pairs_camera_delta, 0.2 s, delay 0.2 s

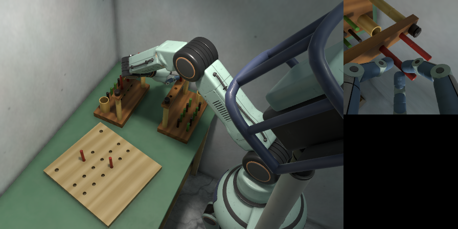R 32 -177 1360, 73 -1 68, 45 -75 -49, 13, tips 0 -21 146, 10 4 143, -11 4 143. Camera 1207, 7 -62 -78

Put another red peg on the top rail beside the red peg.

position x=-5 y=-1 z=-5 grip=+4 thumb thumb_x=+0 thumb_y=+0 thumb_z=+0 index index_x=+3 index_y=+2 index_z=+0 middle middle_x=-3 middle_y=+2 middle_z=+0
